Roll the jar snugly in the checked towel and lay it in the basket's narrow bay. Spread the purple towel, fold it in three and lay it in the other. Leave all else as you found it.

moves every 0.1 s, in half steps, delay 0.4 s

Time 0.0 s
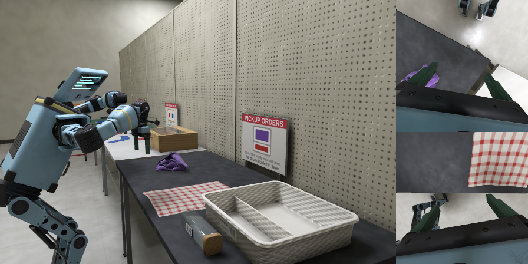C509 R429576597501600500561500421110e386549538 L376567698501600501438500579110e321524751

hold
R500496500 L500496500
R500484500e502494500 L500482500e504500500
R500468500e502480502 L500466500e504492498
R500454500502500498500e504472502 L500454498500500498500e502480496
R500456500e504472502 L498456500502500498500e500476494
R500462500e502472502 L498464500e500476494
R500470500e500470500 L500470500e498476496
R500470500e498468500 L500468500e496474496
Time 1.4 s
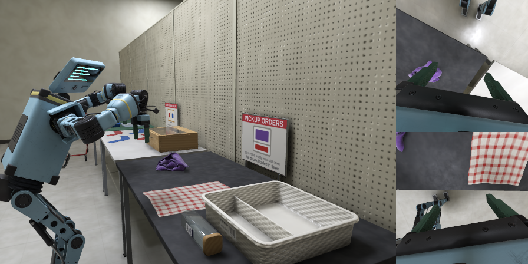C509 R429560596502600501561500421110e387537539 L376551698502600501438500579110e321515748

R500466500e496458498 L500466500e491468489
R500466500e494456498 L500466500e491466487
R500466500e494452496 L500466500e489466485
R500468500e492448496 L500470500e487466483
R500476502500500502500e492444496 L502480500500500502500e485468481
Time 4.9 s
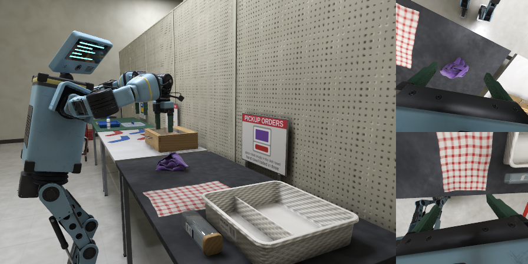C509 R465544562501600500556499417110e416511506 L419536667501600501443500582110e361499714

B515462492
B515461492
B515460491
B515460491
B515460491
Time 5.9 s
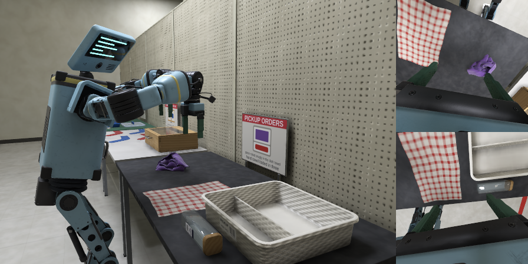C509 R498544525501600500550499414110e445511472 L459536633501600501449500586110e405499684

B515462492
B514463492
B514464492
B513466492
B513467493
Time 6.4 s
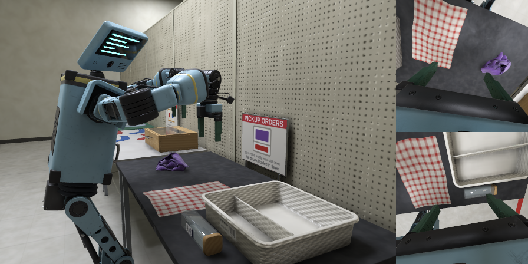C509 R514545506501600500548500412110e459511455 L479536615501600501452500588110e426499668

B512468493
B512469493
B511470494
B511472494
B510474494
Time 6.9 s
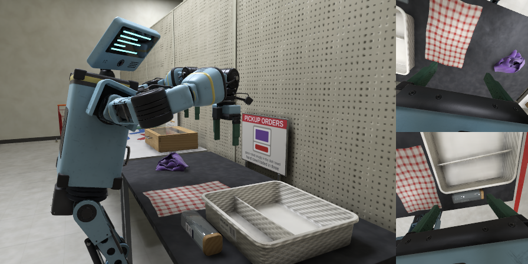C509 R527544489501600500545499411110e471511440 L495536599501600501454500589110e444499653

B510476495
B509477496
B508479495
B507481496
B506484496
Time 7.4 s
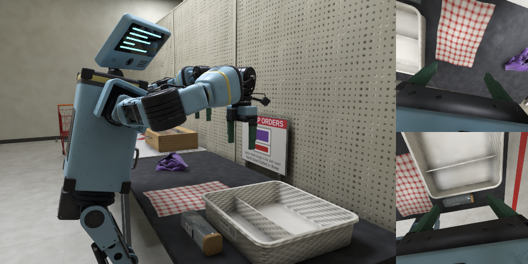C509 R537545475501600500543500410110e480511427 L508536586501600501456500590110e458499641

B506486497
B505488497
B504489498
B503491498
B502494499
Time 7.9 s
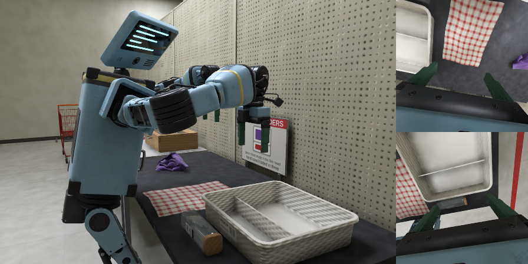C509 R544544465501600500542500409110e486511418 L516536577501600501458500591110e467499633

B502496499
hold
hold
hold
hold
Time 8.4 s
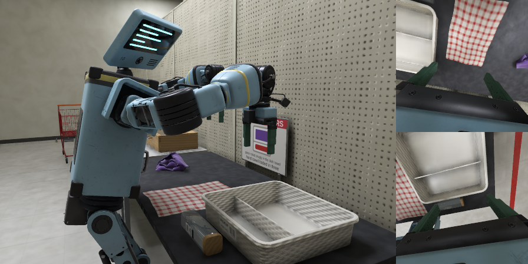C509 R547545461501600500541500409110e489511415 L520536573501600501458500591110e471499629

hold
hold
hold
hold
R500500500500498500500
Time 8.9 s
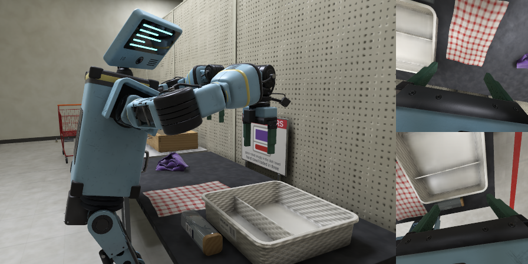C509 R547544462501600500541499409110e489511415 L520536573501600501458500591110e471499629

R498502502
R498504502498496500500
R498506502498494500500
R496506502498492500500
R494508502498490500500
R494510504498490502500
R494510504498488502500e500494500
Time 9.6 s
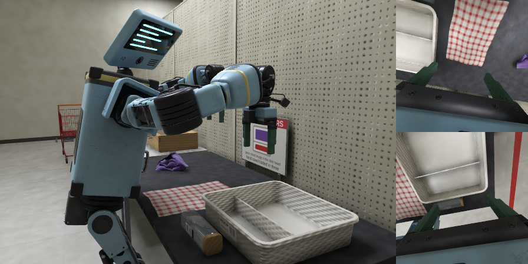C509 R546545462501600499543499410110e489511415 L520536573501600501458500591110e471499629

R494510504498486500500e498492498
R492512504498484500500e496492498 Le498496498
R490516503496484502500e500498500
R490516503496484502500e498498500 Le504504502
R490516503498482502500e496498500
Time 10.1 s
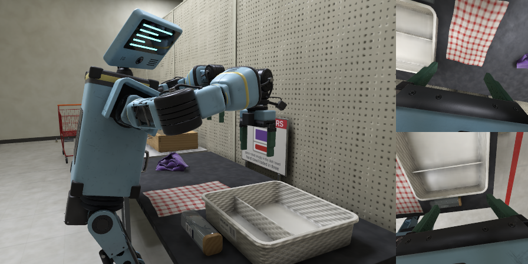C509 R545547463501600497552497415110e488511414 L520535573501600501458500591110e470498629

R488514503498480500500e496500498
R486518503498480502500e494496498 Le502502500
R484522503498480504500e494494500
R482520503496478504500e494500498
R484516503498476502500e490496497
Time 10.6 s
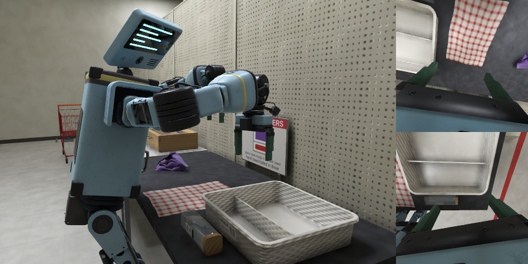C509 R542552464500600494565495425110e487510414 L520536573501600501458500591110e470498629

R480524501498476504500e490498495 Le500498498
R478524501498478504500e490500495
R478524503500478504500e492502496 Le504506502
R478520501500476504500e492500498
R474526503500474506500e492502498
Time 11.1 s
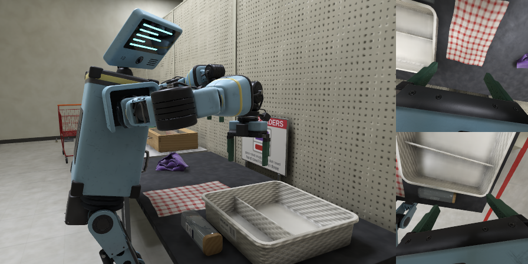C509 R538557464499600491580495440110e486509413 L520535573501600501458500591110e470498629

R476520503500476504500e490500495
R472528504502476506500e490508495
R472526504502476506500e488506493
R472524504504478506500e488502495
R472522504504476506500e490506495
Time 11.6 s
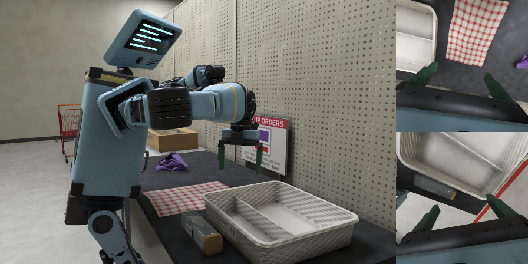C509 R532564465498599489592498460110e483510412 L520535573501600501458500591110e470499629

R470524506504476506500e492512496
R471522508504478506500e492506496
R467528510506478508500e494510498
R469524510506478506500e488510493
R471516510506478504500e488506493
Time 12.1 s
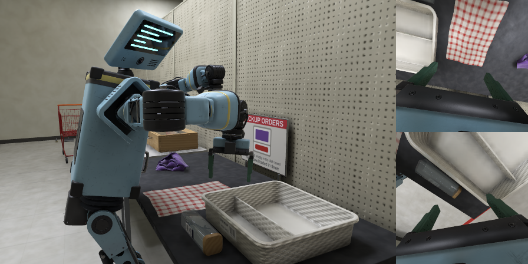C509 R524571466494599491598504482110e480511410 L520535573501600501458500591110e470498629

R467522510506478506500e494510498
R471518512508480506500e492510496
R473516513508482504500e492510498
R473516513508482504500e494510498
R473516513506482506500e496514496
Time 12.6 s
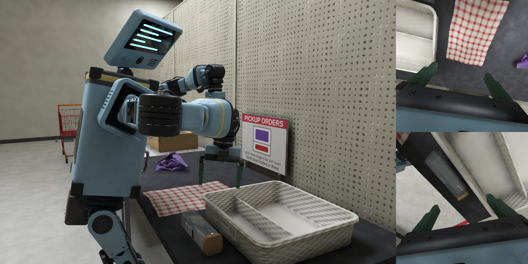C509 R515578469490599494599511504110e478514409 L520536573501600500458500591110e471499630

R477510513506484504500e496510496
R475514513506486504500e496508498
R479508513508486502500e494506498
R479510511506486504500e496510496
R483506509506488502500
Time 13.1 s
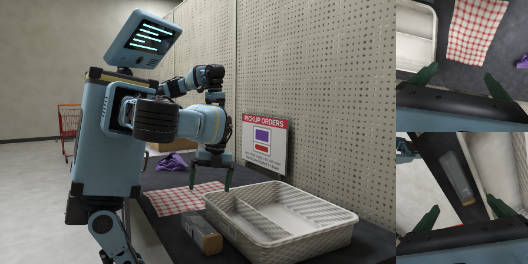C509 R508582472486599498596515523110e476517408 L520535573501600501458500591110e471499629

R483508509504490502500
R487506509504492502500
R490504507504494502500
R492504506504496502500e496510496
R494502504502496500500
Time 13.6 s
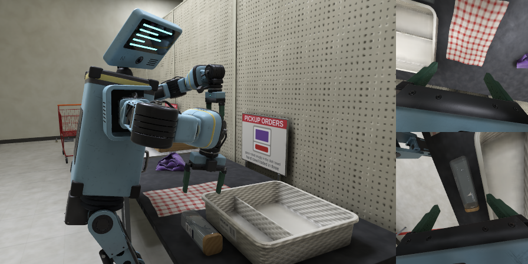C509 R502585475483599501592516535110e476518408 L520536573501600501458500591110e471499629

hold
R498500500
hold
hold
R498538500500500496476
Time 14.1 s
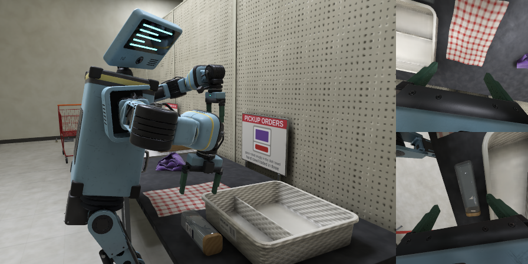C509 R500586477482598503590515541110e475520408 L520536573501600501458500591110e471499629

R498574502499500490500
R498586502497500484500
R500584502497500482500
R498578502499498482500
R500568500499498484500
R500556500499500490500
